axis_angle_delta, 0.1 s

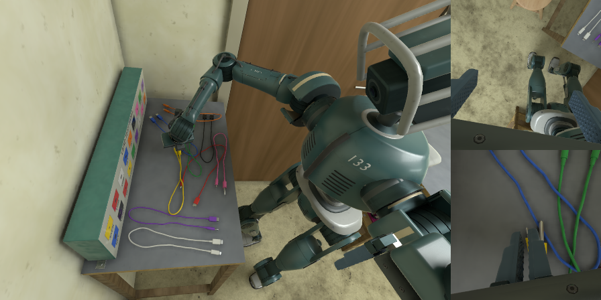R 454 -370 43, 3 -48 -88, -100 -7 0, 8. L 340 280 445, 0 0 -100, 0 -100 0, 110. Base. Camera 560 215 740, -33 -56 -76, -93 34 15

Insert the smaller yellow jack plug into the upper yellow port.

right position: 0.1 -1.8 -1.0; rotation: 0.00 0.00 1.00 0.5; gripper: 0.9
left position: 0.0 0.0 0.0
base: 0.0 0.0 0.0
